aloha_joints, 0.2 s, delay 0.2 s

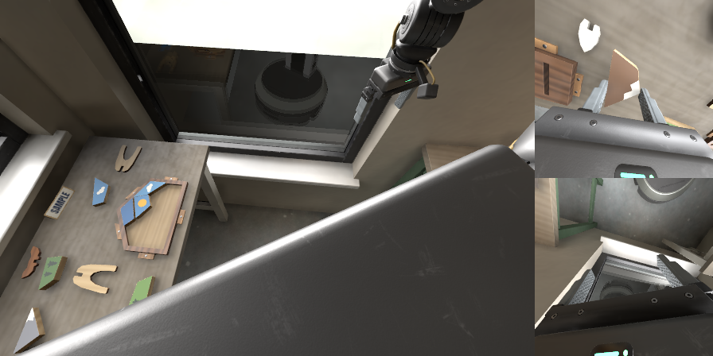R joints -39 123 21 125 -57 8 144, 390 -450 327, 0 0 -100, 0 100 0, 110. L joints 22 90 -102 123 -11 -33 -14, 109 495 73, 1 0 -100, 94 -35 1, 55. Torso joints 851. Base. Camera 109 -26 777, 43 -19 -88, -40 -92 0
[0.390, 1.568, -1.786, 2.149, -0.200, -0.570, -0.248, 0.50, -0.686, 2.142, 0.359, 2.176, -0.998, 0.137, 2.512, 1.00, 0.851, 0.000, 0.000, 0.000]

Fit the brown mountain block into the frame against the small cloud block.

[0.390, 1.567, -1.787, 2.151, -0.201, -0.573, -0.248, 0.42, -0.686, 2.141, 0.358, 2.175, -0.998, 0.138, 2.510, 1.00, 0.851, 0.000, 0.000, -0.008]
